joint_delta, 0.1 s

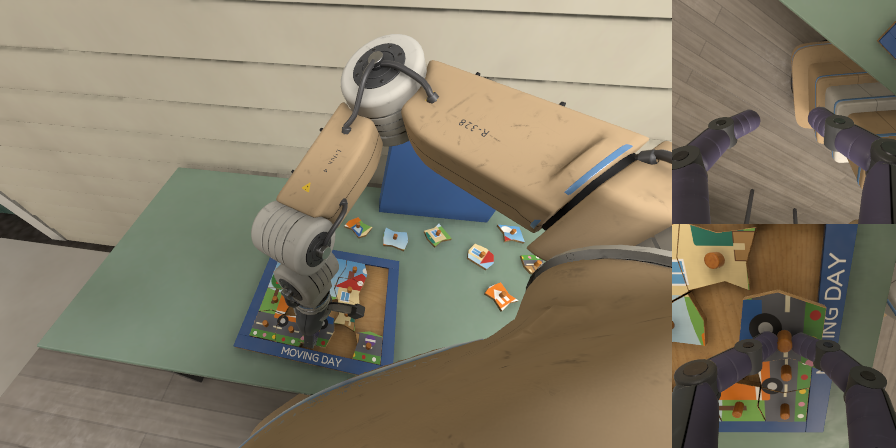R joints 94 0 -121 116 -60 -10 67, 250 -94 73, -1 0 -100, -71 70 1, 8, tips 0 -12 146, 0 12 147. L joints 143 41 -122 124 -73 34 -105, 319 290 326, 0 -1 -100, -4 -100 1, 35, tips 0 26 146, 0 -26 146. Torso joints 505. Base. Head -31 52. Camera 85 -38 628, 53 -32 -78, -52 -85 0

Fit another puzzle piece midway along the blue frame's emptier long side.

R490498494489504494492492t500505498i500494498 L500500500500500500500501t500501500i500500500 B500500500
